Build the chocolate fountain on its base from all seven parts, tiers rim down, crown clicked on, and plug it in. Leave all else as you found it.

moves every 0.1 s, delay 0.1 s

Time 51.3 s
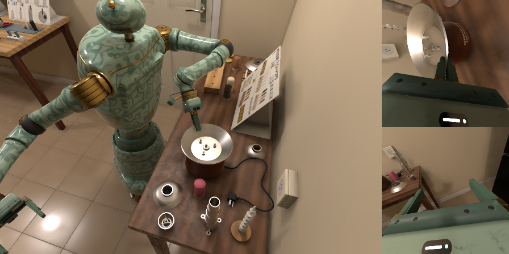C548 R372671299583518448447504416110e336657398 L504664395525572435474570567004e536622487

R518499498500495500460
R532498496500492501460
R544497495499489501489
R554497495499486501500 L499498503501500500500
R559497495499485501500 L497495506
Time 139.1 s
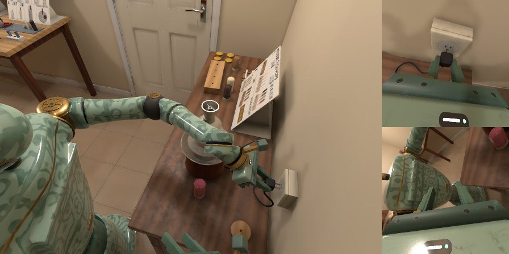C548 R487634288440541568568571518052e465632208 L556649326573565477470500405027e466624390

hold
hold
hold
L504500500
L507501499
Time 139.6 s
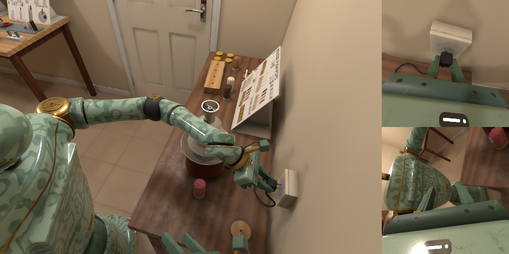C548 R487634287440541568568571518052e465632208 L557649325573564477470500404027e466624389

L509501499
L511502498
L512502498
L513502498501500499500
L512503499
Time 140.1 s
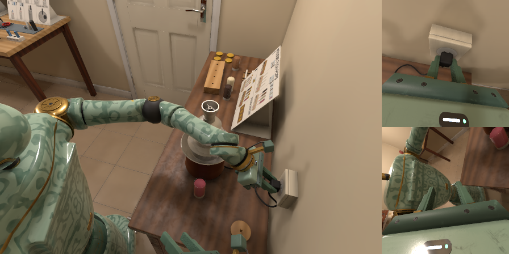C548 R487633288440541568568571518052e465632208 L560649325573565477470500405027e467624385

hold
L506502500
L504502501
L501501502
L499501502
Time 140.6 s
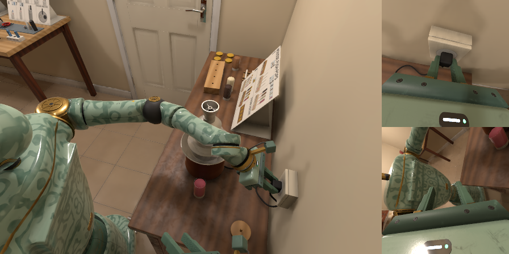C548 R487634287440541568568571518052e465632208 L561649324573565477470500405027e467623384

hold
L499501501500500500500
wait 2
L499499500500500500500
hold
L499499501
hold
